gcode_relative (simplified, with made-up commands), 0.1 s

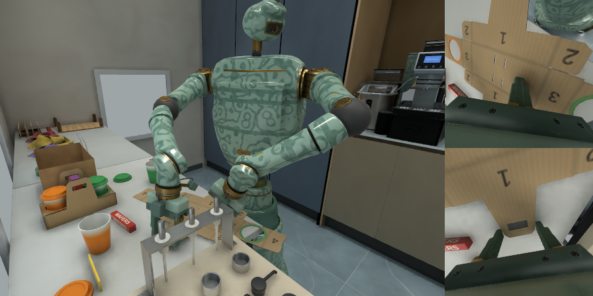R 595 -30 24, 17 0 -98, 0 100 0, 68. L 433 33 15, 0 -48 -88, 1 88 -48, 0. Base. Camera 967 355 456, -83 -46 -32, -49 87 1

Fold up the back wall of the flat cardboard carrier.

T1 G91 G1 X-5.5 Y0.7 Z15.1 A0.0 B0.6 C-0.1 S60.3
T2 G91 G1 X0.0 Y-0.2 Z0.9 A0.0 B0.0 C0.0 S0.3
